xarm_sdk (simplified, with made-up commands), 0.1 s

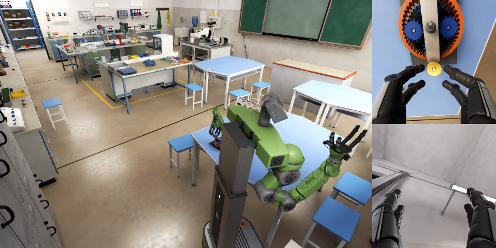R 324 -238 694, -9 -8 99, -99 -8 -9, 126, tips 18 -74 147, 18 74 147, -18 74 147, -18 -74 147. L 35 733 88, 0 -1 -100, -93 -37 0, 37, tips 18 26 146, 18 -26 147, -18 -26 146, -18 26 146. Base. Camera -598 -882 1233, 18 84 -51, 98 -20 0
right.set_servo_cartesian([324.4, -238.1, 693.6, -5.3, -4.3, 94.9])
right.set_gripper_position(850)
right.move_thumb(18.4, -73.9, 146.6)
right.move_index(18.4, 73.8, 146.7)
right.move_middle(-18.4, 73.8, 146.7)
right.move_ring(-18.4, -73.8, 146.7)
left.set_servo_cartesian([35.4, 733.0, 88.1, 179.8, -0.5, -68.5])
left.set_gripper_position(247)
left.move_thumb(18.1, 26.2, 146.3)
left.move_index(18.4, -26.4, 146.9)
left.move_middle(-18.4, -25.9, 146.3)
left.move_ring(-18.4, 26.1, 146.4)
base.move(0.0, 0.0, 0.0)

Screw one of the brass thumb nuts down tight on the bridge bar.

right.set_servo_cartesian([324.4, -238.1, 693.6, -5.3, -4.4, 94.9])
right.move_thumb(18.4, -73.8, 146.7)
right.move_index(18.4, 73.6, 146.7)
right.move_middle(-18.4, 73.6, 146.7)
right.move_ring(-18.4, -73.6, 146.7)
left.set_servo_cartesian([27.4, 727.6, 88.2, 179.7, -0.5, -38.5])
left.set_gripper_position(249)
left.move_thumb(18.1, 26.2, 146.2)
left.move_index(18.4, -26.5, 146.9)
left.move_middle(-18.4, -25.9, 146.0)
left.move_ring(-18.4, 25.7, 146.8)
